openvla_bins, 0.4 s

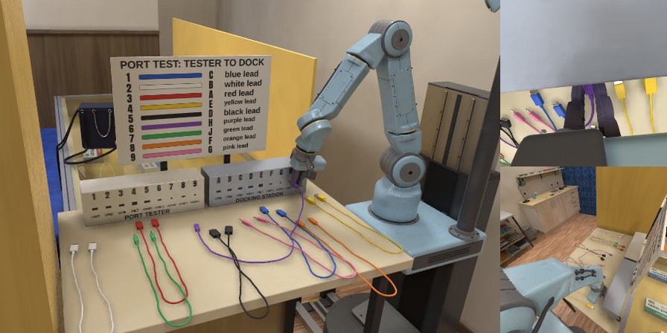R 136 47 1332, -24 84 48, 90 1 43, 12. Base. Camera 599, 5 -93 -38

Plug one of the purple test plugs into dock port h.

125 126 132 129 129 125 1 128 128 128
